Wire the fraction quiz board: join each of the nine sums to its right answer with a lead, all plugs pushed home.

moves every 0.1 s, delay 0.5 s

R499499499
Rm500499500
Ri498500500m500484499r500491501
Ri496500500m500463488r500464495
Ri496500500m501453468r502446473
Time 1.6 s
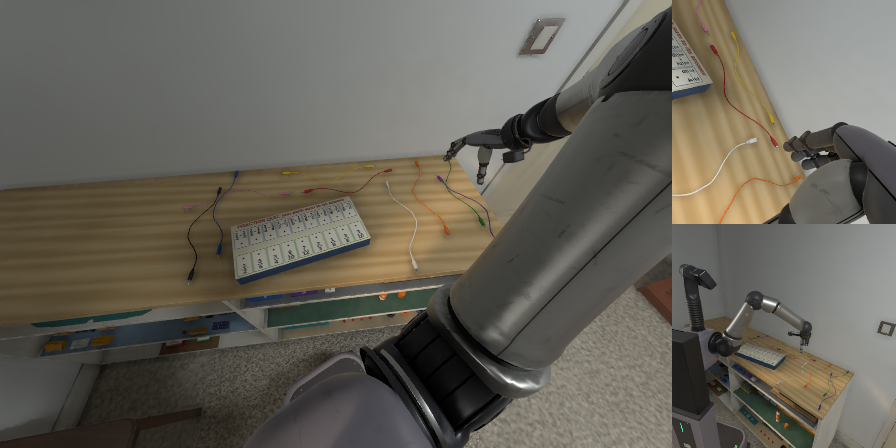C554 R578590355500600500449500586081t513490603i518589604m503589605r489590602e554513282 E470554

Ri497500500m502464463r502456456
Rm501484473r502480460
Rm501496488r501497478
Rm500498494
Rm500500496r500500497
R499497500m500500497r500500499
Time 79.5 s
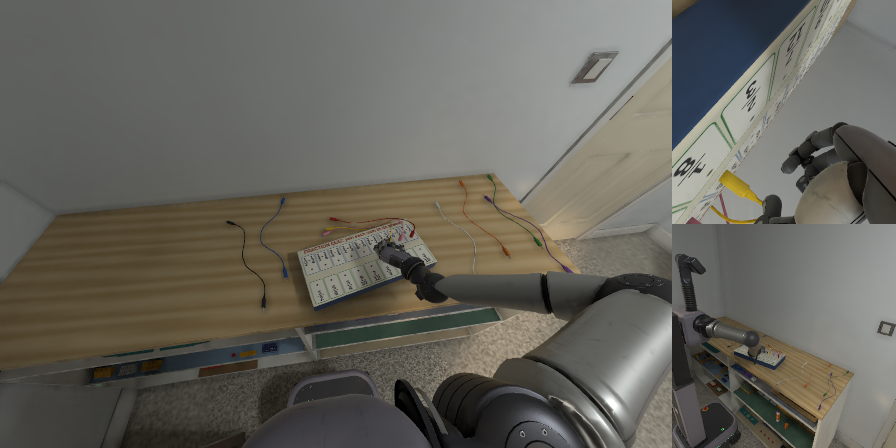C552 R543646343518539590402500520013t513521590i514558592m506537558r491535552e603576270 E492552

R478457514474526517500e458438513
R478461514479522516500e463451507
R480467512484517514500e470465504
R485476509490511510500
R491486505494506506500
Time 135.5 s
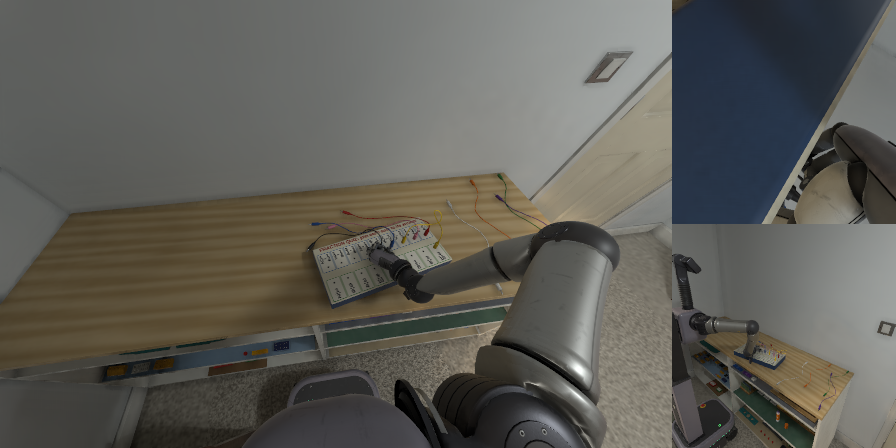C552 R537655346515535592401500517001t515529590i516547591m505538553r492537547e588573291 E492552

R495481481498501503500t500495500m500500505r500499504
R494475488495503508500m500500505r500499504
R493467493491506516500m500500505r500499505e521488472
R492459495487509524500m500500505r500499504
R488446497484509530500m500499504r500499503
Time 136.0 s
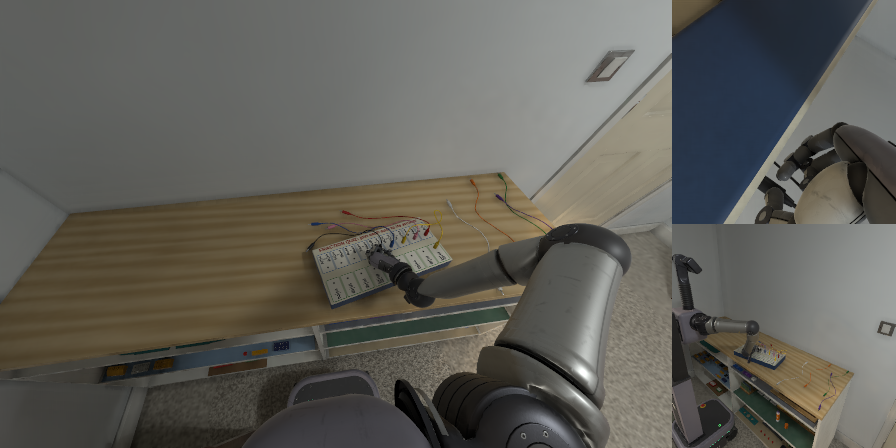C552 R536653341516536592401500517005t515526590i515549591m505538553r492537547e590572289 E492552

R480438500483506532500r500499502
R464443510481500530500m500500501
R449456520480495525500
R437474530477491519500
R430489535474491514500
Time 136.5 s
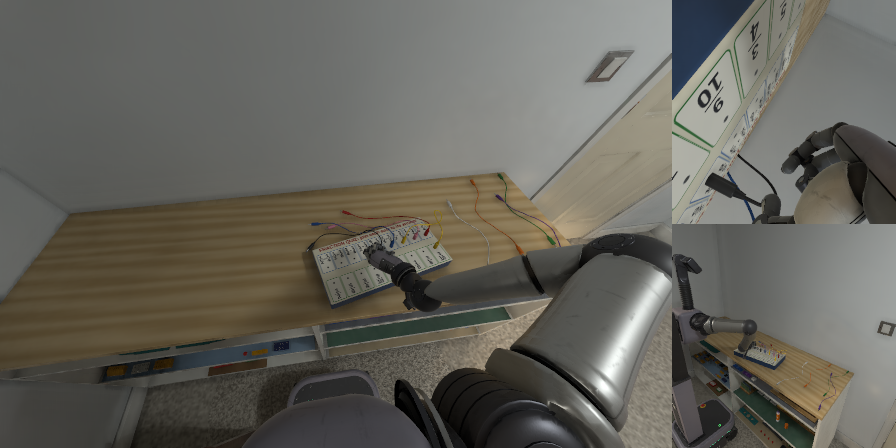C552 R534643336515547587404487523013t515521590i514557592m505537560r492535553e597567280 E492552

R428506535470493509500
R430521533468496505500
R437538529466500500500
R445552525465504495500
R456558520467508490500
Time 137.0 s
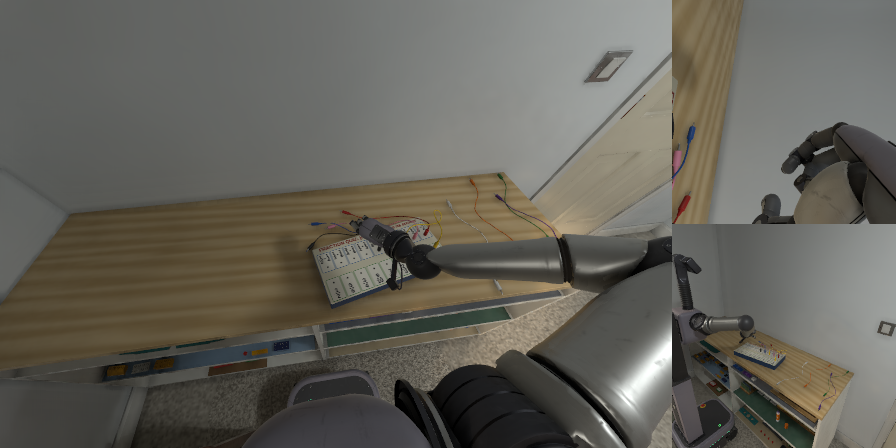C552 R518623341492572569415459533013t515521590i514557592m505537562r492534555e597557277 E492552

R465557516472509486500
R475547511480509488500
R482534507488507493500
R490520504
R496510501498502499500
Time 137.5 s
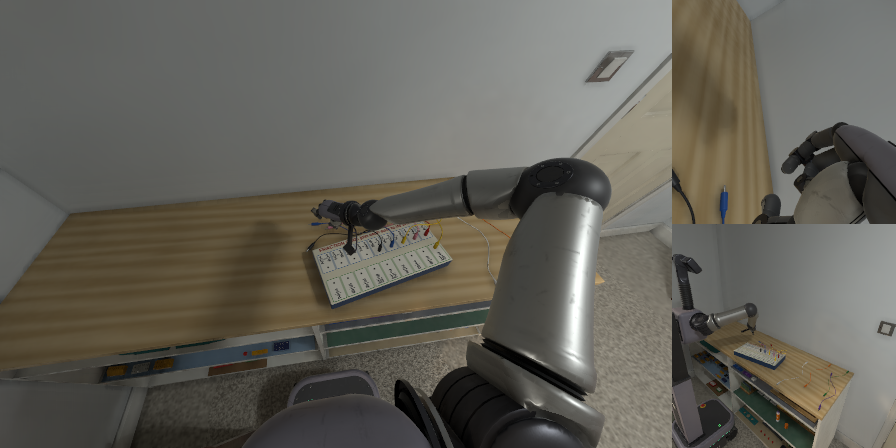C552 R491634353485595529416473546013t515521590i514557592m505537562r492534555e566551300 E492552

R499503500
hold
hold
R498508497500499500500
R497517494500498500500
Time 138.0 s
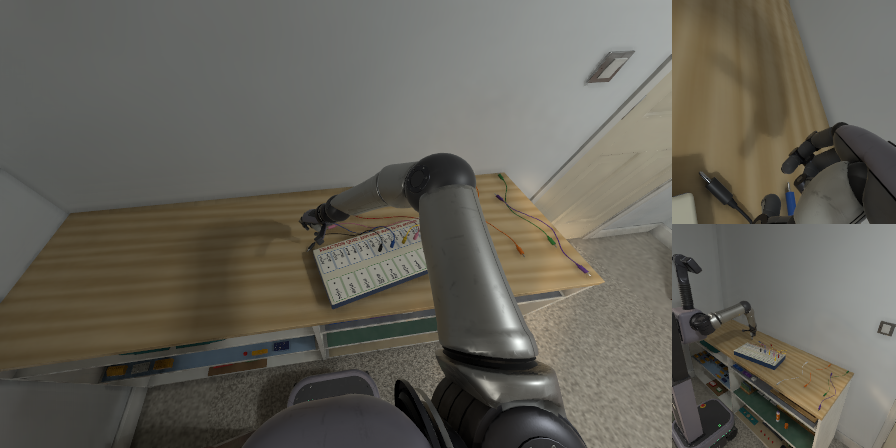C552 R481653357500600500420500560013t515521590i514557592m505537562r492534555e537556307 E492552

R495528493
R495534492501498500500
R496532494
R498525496
R499515498500499500500
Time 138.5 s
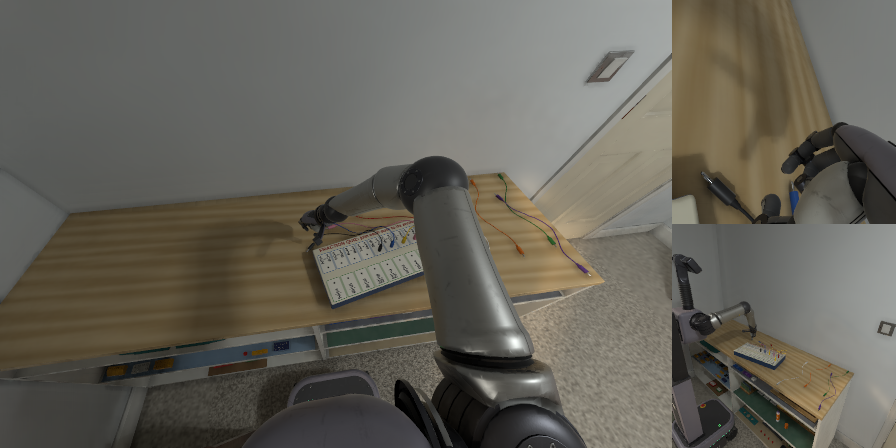C552 R481655357500600500420500560013t515521590i514557592m505537562r492534555e536557308 E492552

hold
hold
hold
hold
hold
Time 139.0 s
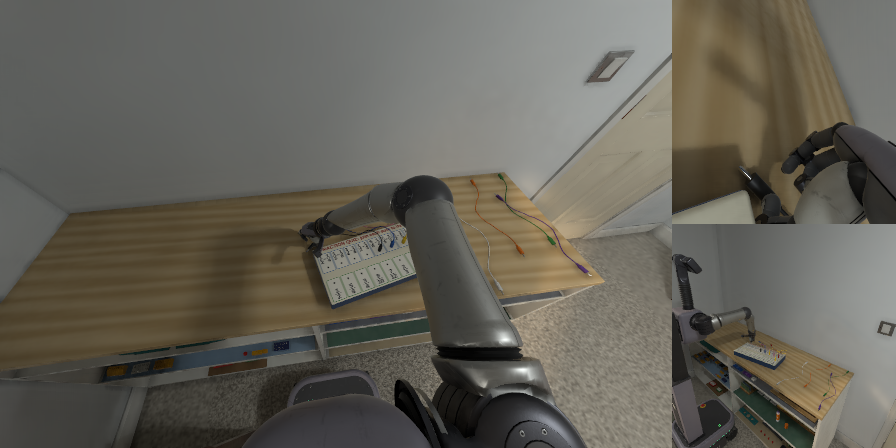C552 R479667355500600500418500558013t515521590i514557592m505537562r492534555e536568309 E492552

hold
hold
R499499499
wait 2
R499500499
R499502499t500504500i500496500
R500503499t500505500i500495500
R500502499
Ri501495500
Rt500502500i501495500
R499498499i501495500
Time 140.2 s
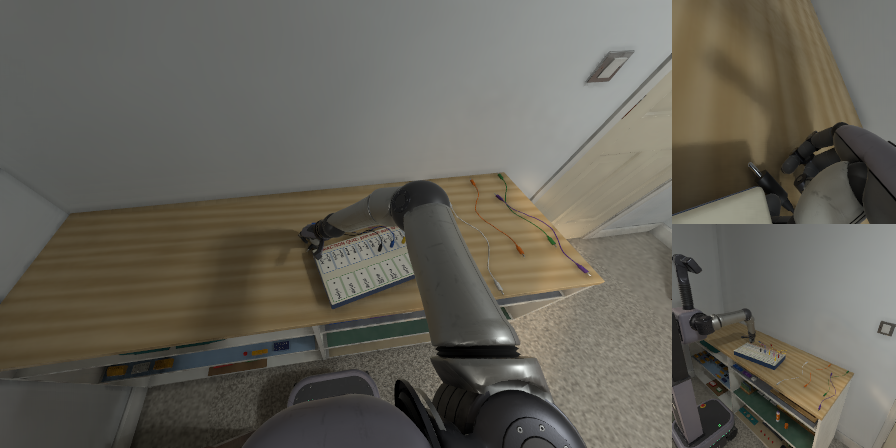C552 R479669355500600500418500557013t515521590i514557592m505537562r492534555e536570309 E492552

R499497499t500502500i500495500
R499493499t500499500i500499500
R500489499t501505497i501494496m500500499r500500499
R500490499t501512493i502489492m500500497r500500497
Rt502517491i503486490
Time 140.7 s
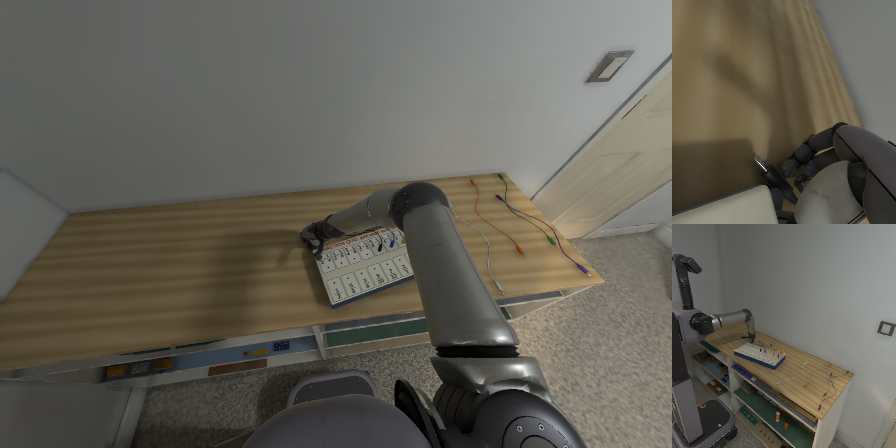C552 R479670355500600500418500557005t515526590i515551592m505537562r492534555e536570310 E492552

Rt502515492m500500497
Rt503516492i500485491m500500497r500500498
Rt503515493r500500498
Rm500500497r500500498
Rr500500498
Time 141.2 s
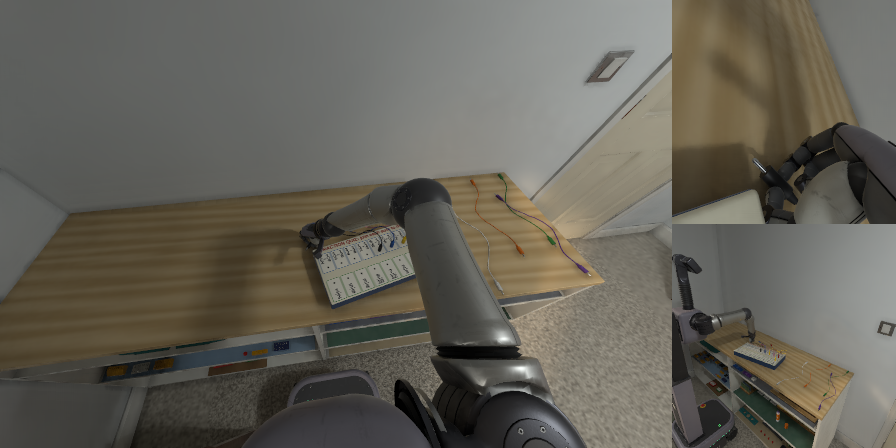C552 R479667354500600500418500557002t515527589i517547591m505537561r492534554e536568309 E492552

R502493498501499499500
R506482497504498499500i503485489m500500498r500501498
R513466495509494497500
R522450492516489496500
R532438488521486494500t503516492m500501499r500501499
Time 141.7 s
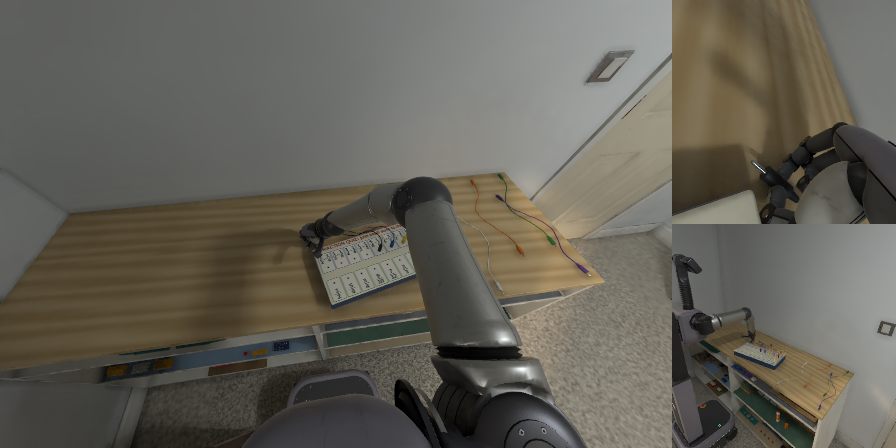C552 R479667354500600500418500557000t514529589i516546591m505537557r492534551e536568309 E492552

R541433485525487494500e547442475
R548433483526489493500e552444467
R555436482526492493500e554450460
R561442481526495492500
R566450479525498492500
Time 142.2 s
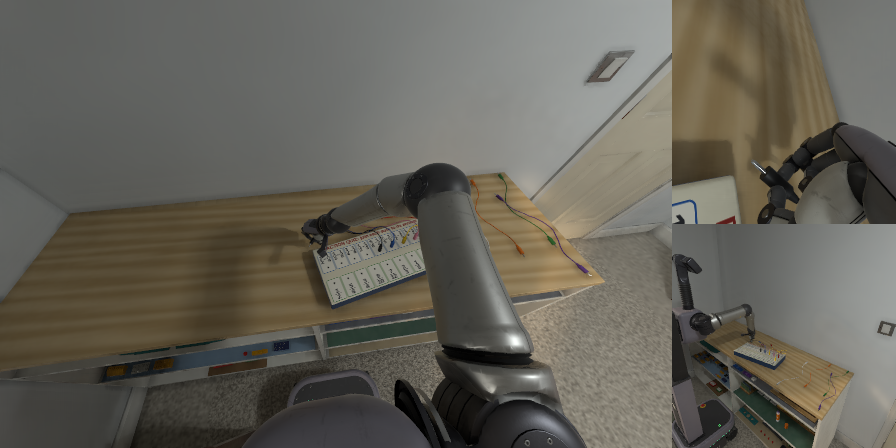C552 R483657354502600509415497552000t514529589i516546591m505537554r492535548e540558308 E492552

R571460478523502491500
R576471478521506491500
R579483478519509490500
R581494478516512490500e538499457
R581506480514515489500e532506467
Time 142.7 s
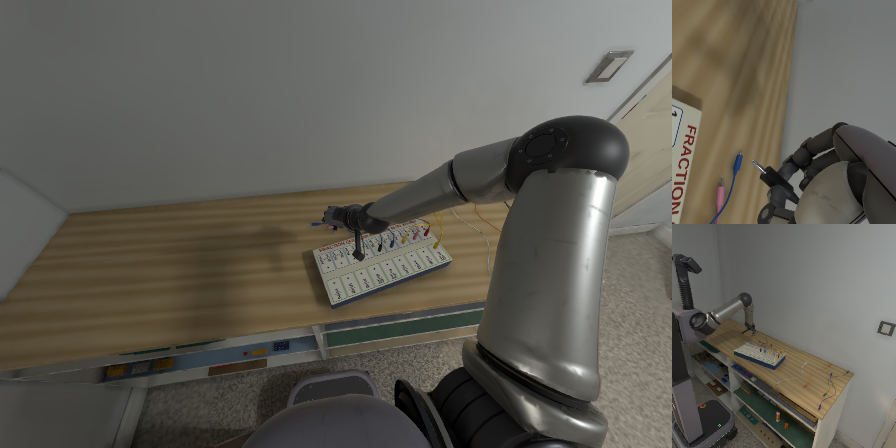C552 R504630349508589546407490536001t514529589i516546591m505538553r492536548e561535294 E492552

R580517483512516489500e518507485
R574532492511515488500e505515514
R563548504511511487500e506535534
R548557514511507486500
R535556520511504486500
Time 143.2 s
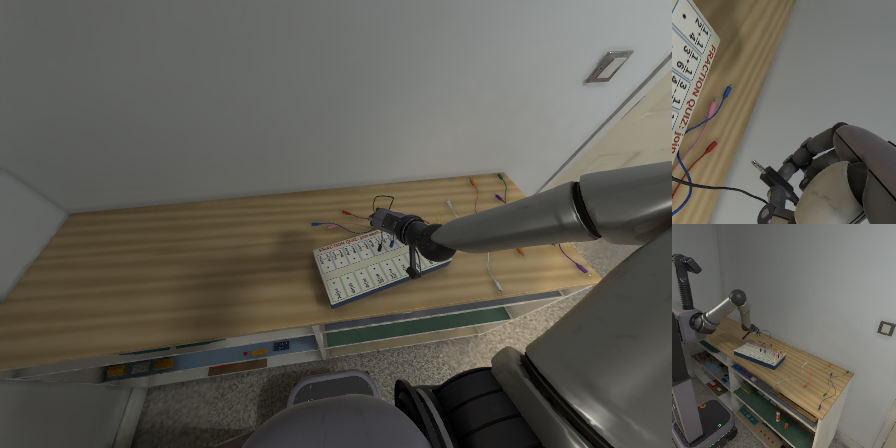C552 R537618341522569569409490540001t514529589i516547591m505538553r492536547e581528273 E492552

R524546520510502488500
R516535517507501491500
R509522512504500495500
R504512507
R501504503501500499500
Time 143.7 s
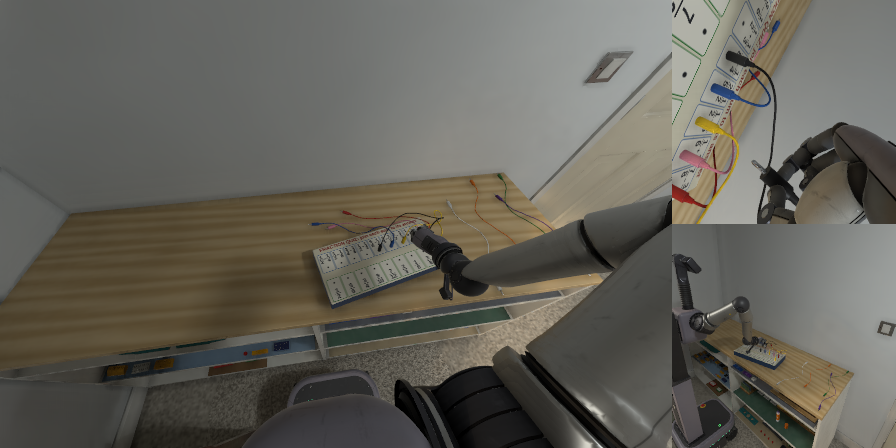C552 R566632340545551574416496554001t514529589i516546591m505538553r492536547e588539278 E492552

hold
hold
hold
hold
hold
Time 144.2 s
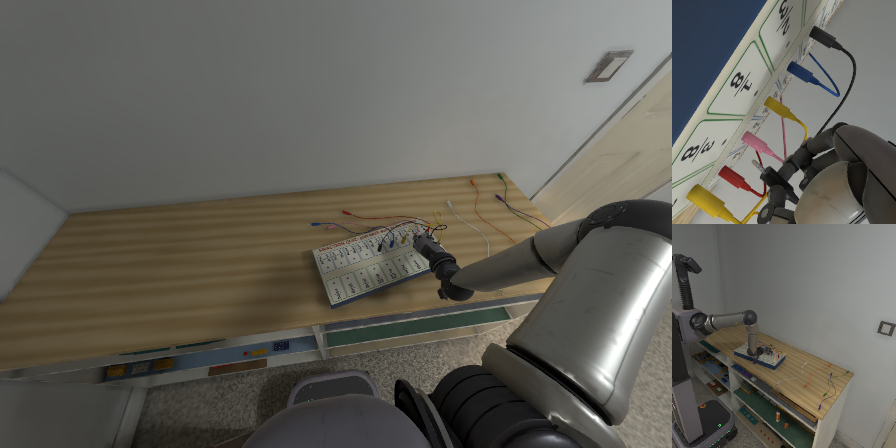C552 R574645346551538577417500555001t514529590i516546591m505538553r492536548e590556286 E492552

R499499500
R498499501
hold
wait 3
R499504498503500498500
R498509496506500496500e503519503
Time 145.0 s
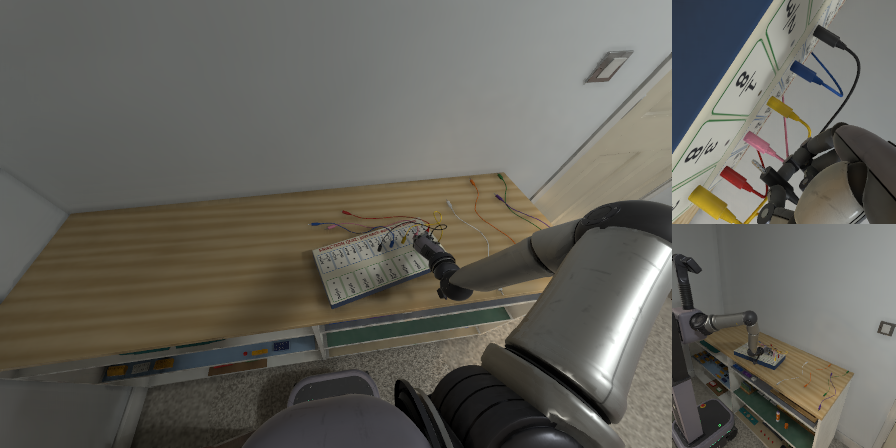C552 R574646347551537577417500555001t514529590i516547591m505538553r492536548e589556286 E492552

R499512496507500495500
R499512496506500496500
R499509498
R499507499
R499505500
R499504499
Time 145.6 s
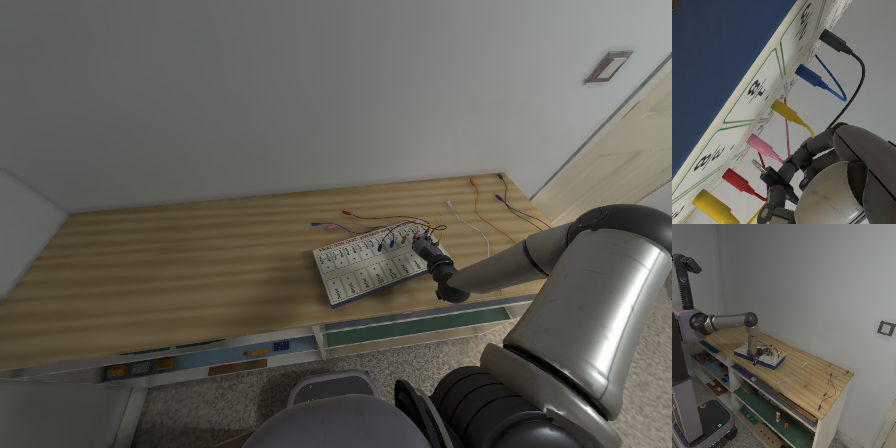C552 R573648346552533579417500555001t514529590i516547591m505538553r492536547e590559287 E492552

R498503498
R498502496
R498501497
hold
hold
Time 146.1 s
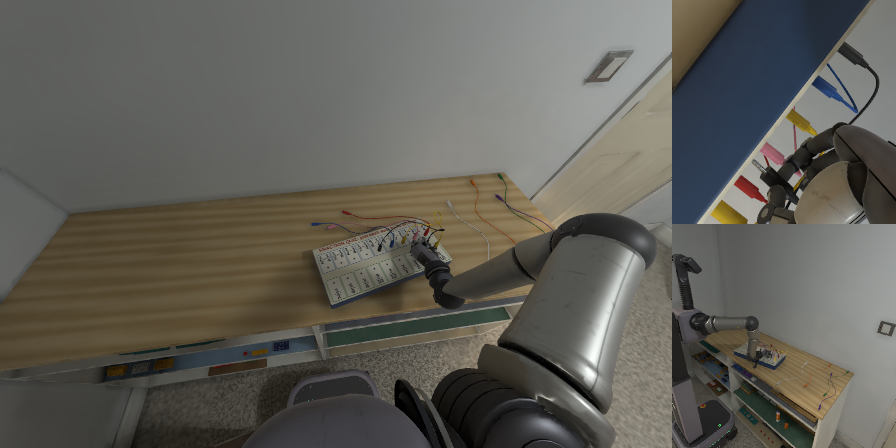C552 R573651346553528580417500555001t514529589i516547591m505538553r492536547e590565288 E492552

hold
R499501497498500501500t504515492r500501499
R499501496497500502500
R499502495497500502500
R499503496497500502500
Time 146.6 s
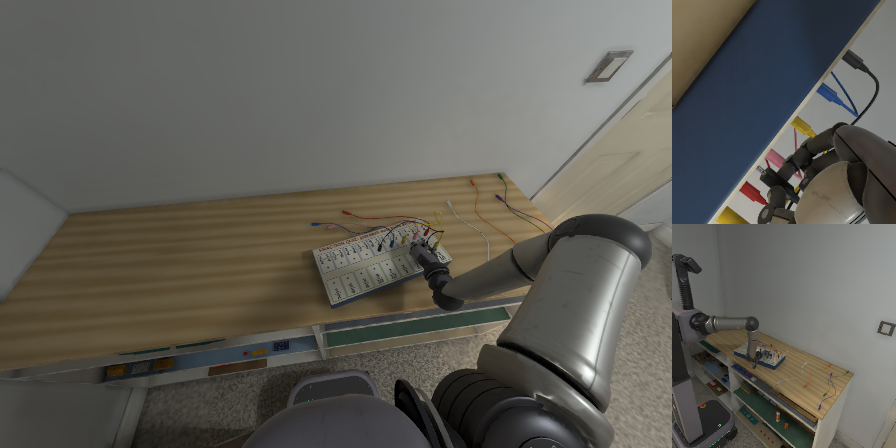C552 R573652345553528580417500555001t514529590i516546591m505538553r492536547e589566289 E492552

R499505497496500502500
R500506498496500502500
R500507498
R500508498498500501500
R500508499
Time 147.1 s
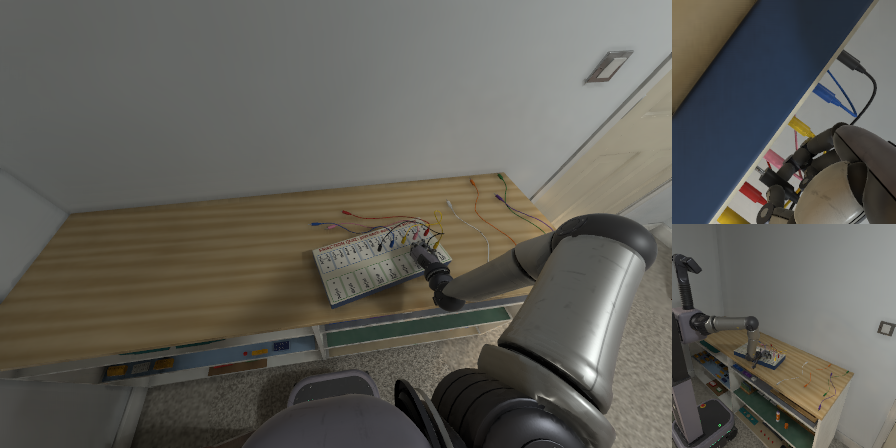C552 R573652344553531579417500555001t515528590i516546591m505538553r492536547e590565288 E492552

R501508499
hold
hold
hold
R499501499t503512495i503488492
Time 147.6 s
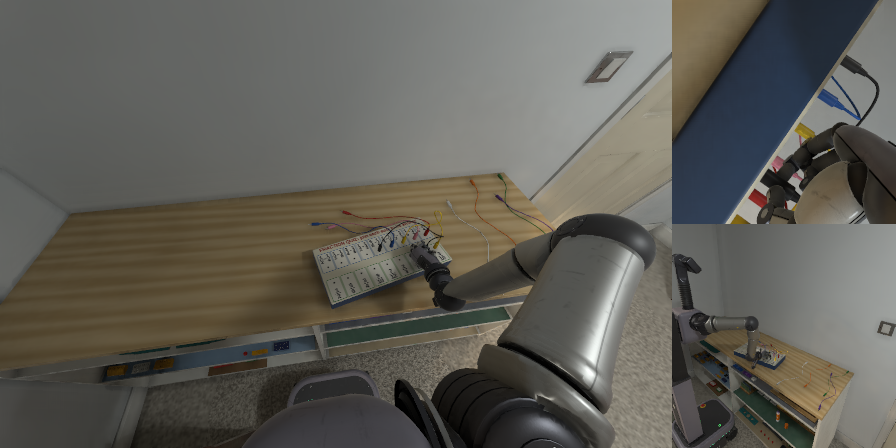C552 R573654344552535578417500555001t514529590i516547591m505538553r492536547e590565289 E492552

R497498499t501504499i501495498
R493496494t500499500i500501500
R489493487t500498500i500502500e503496496
R486490482t500497499i500503499e504495495
R485486480t500495500i499507500m500500501r500500501e504494494
R488482484t500494500i499509500m500499504r500499504e503488494
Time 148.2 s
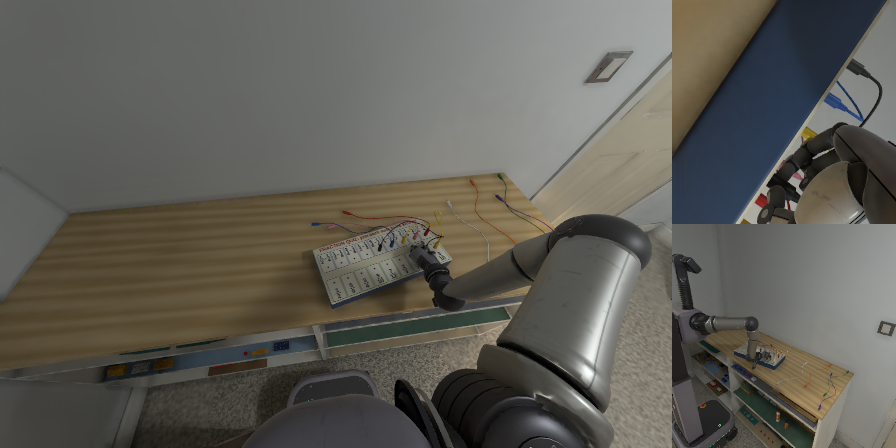C552 R573655344552535578417500555001t514528590i515547592m505538553r492536547e590566289 E492552

R490476490499500500500t500496500m500499506r500497505e502480492
R489465496494502504500t500498500m500499506r500498506
R486453500487504509500m500500505
R483445506479507515500r500500504
R481442511474510520500m500500502
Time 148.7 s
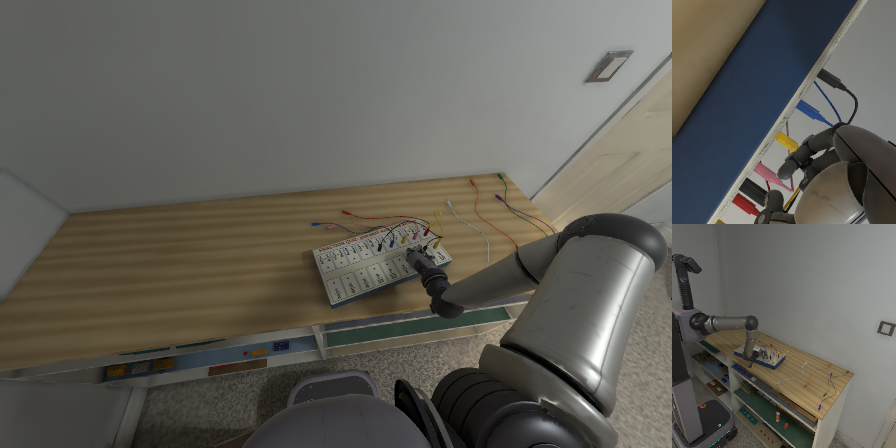C552 R568652338552536578417500555008t514524590i515552591m505538554r492536547e590564287 E492552

R480444519471512523500
R478447525471512524500
R477451530474510524500
R476457530478509522500
R479465525483506517500
